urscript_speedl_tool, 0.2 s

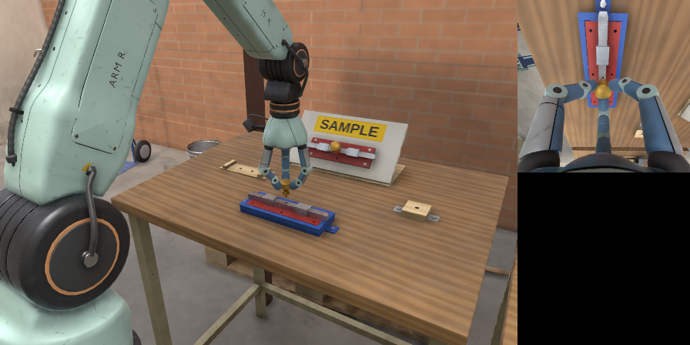R 41 372 751, 0 100 0, 90 0 45, 20, tips 0 -19 145, 15 8 145, -15 8 145. Base. Camera 456, -2 42 91, 100 5 0

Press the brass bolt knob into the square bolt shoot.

speedl(in_tool([-0.005, -0.001, 0.028, 0.09, -0.01, 0.00]), a=5)
rq_move(246)
set_thumb([0.000, 0.000, 0.000])
set_index([0.000, 0.000, 0.000])
set_middle([0.000, 0.000, 0.000])
set_base([0.000, 0.000, 0.00])
